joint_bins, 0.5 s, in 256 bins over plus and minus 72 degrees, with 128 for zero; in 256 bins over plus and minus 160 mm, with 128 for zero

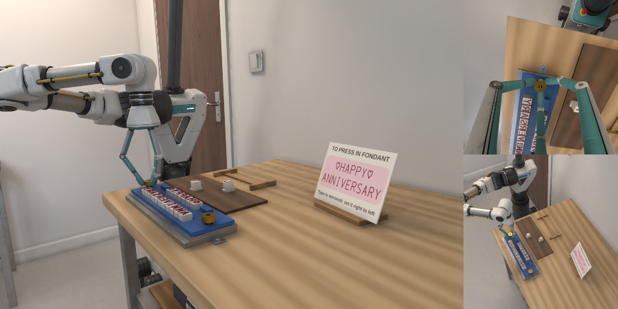R joints 136 67 -106 120 -75 94 159, 461 -250 45, 0 0 -100, 29 96 0, 22, tips 0 -18 199, 15 8 199, -15 9 199. Torso joints 145. Camera 1302 -502 268, -84 52 -19, 53 85 -4

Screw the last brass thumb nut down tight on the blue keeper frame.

132 127 124 128 128 127 139 41 128 119 131 140 132 131 118 135 131 128
